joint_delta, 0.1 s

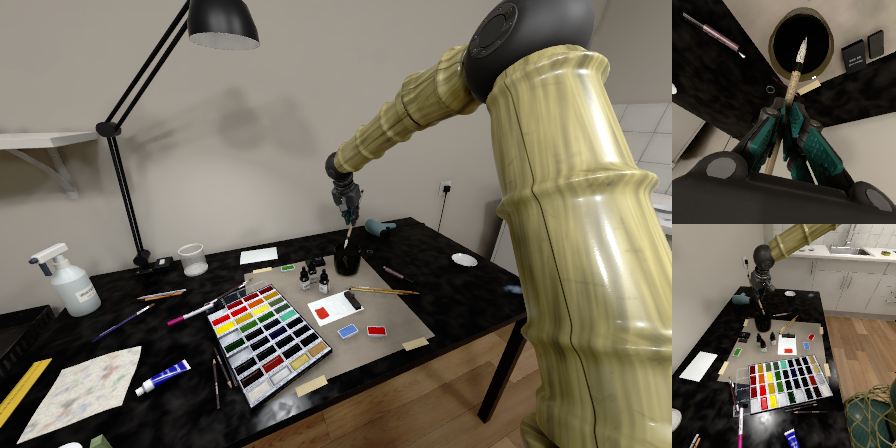R joints 146 14 10 88 -49 -49 73, 889 -345 215, 32 -32 -89, 71 70 0, 10. Torso joints 429. Base. Camera 137 -30 561, 86 -29 -42, -32 -95 0

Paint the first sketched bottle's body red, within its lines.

R473497488508474546515490 B500500500
